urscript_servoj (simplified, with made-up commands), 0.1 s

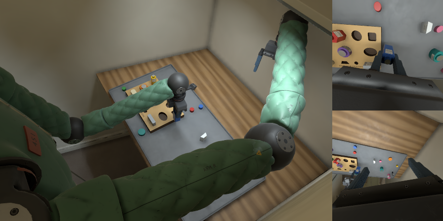R joints 73 15 -66 53 67 -110 13, 974 -127 367, -24 -12 -96, 35 -93 3, 110. L joints 13 4 -21 103 9 -114 7, 668 79 131, 0 -1 -100, -29 -96 1, 29. Torso joints 940. Camera 233 -410 1085, 34 46 -82, 79 -61 -1
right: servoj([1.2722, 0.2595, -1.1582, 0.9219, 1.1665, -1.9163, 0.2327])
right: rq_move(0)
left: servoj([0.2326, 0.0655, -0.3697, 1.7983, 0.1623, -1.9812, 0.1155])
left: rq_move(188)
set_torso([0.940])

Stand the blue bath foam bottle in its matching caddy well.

left: servoj([0.2526, 0.0759, -0.3064, 1.7505, 0.1560, -1.9636, 0.1557])
left: rq_move(255)
